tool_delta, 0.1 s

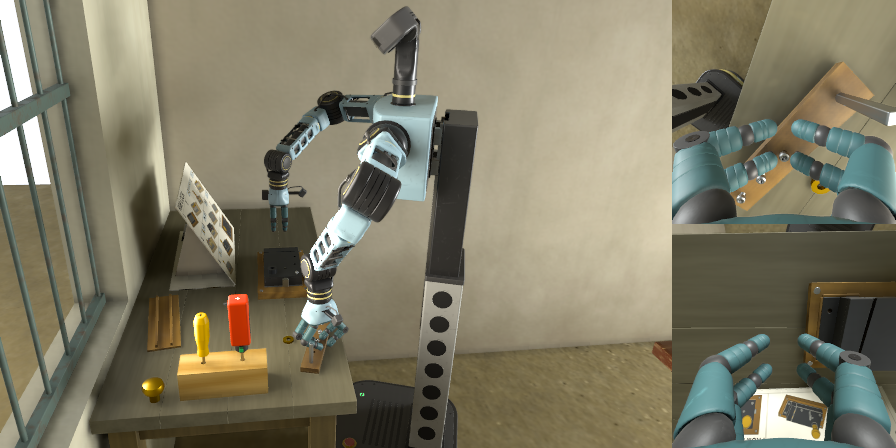R -173 730 1644, -1 100 1, 13 1 -99, 28, tips 19 -22 131, 19 22 131, -19 22 131, -19 -22 131. L -17 819 1101, 5 100 -8, -85 0 -53, 12, tips 19 14 109, 19 -14 109, -19 -14 109, -19 14 109. Base. Camera 830, 1 40 92, 100 -2 0

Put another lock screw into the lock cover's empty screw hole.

R500500500500500500501t500499500i500500500m500500500r500500500 L500500500500500500491t500495500i500505500m500505500r500495500
